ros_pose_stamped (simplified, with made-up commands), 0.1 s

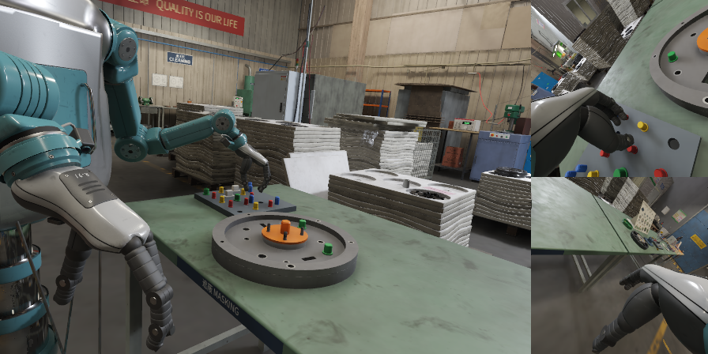R 473 -206 137, 0 0 -100, 100 0 0, 96, tips 15 -12 123, 21 106 124, 4 106 125. L 336 526 83, 0 0 -100, -85 -53 0, 28, tips 15 -25 125, 24 -68 126, 6 -68 125. Base. Camera 693 -434 342, -31 93 -21, 94 34 9
right_pose: {position: {x: 0.4733, y: -0.2063, z: 0.1371}, orientation: {x: -0.707, y: -0.707, z: 0.000, w: 0.000}}
right_gripper: {position: 0.0960}
right_thumb: {thumb_x: 0.0150, thumb_y: -0.0120, thumb_z: 0.1231}
right_index: {index_x: 0.0212, index_y: 0.1056, index_z: 0.1243}
right_middle: {middle_x: 0.0040, middle_y: 0.1063, middle_z: 0.1253}
left_pose: {position: {x: 0.3358, y: 0.5257, z: 0.0831}, orientation: {x: 0.876, y: -0.483, z: 0.000, w: 0.001}}
left_gripper: {position: 0.0277}
left_thumb: {thumb_x: 0.0151, thumb_y: -0.0254, thumb_z: 0.1246}
left_index: {index_x: 0.0240, index_y: -0.0681, index_z: 0.1257}
left_middle: {middle_x: 0.0060, middle_y: -0.0680, middle_z: 0.1252}
base: {forward: 0.0000, left: 0.0000, turn_left: 0.000}

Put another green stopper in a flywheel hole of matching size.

right_pose: {position: {x: 0.4735, y: -0.2063, z: 0.1372}, orientation: {x: -0.707, y: -0.707, z: 0.000, w: 0.000}}
left_pose: {position: {x: 0.2913, y: 0.5497, z: 0.0791}, orientation: {x: 0.900, y: -0.437, z: -0.003, w: 0.003}}
left_gripper: {position: 0.0275}
left_thumb: {thumb_x: 0.0151, thumb_y: -0.0253, thumb_z: 0.1246}
left_index: {index_x: 0.0240, index_y: -0.0687, index_z: 0.1256}
left_middle: {middle_x: 0.0060, middle_y: -0.0680, middle_z: 0.1251}
base: {forward: 0.0002, left: 0.0000, turn_left: 0.000}
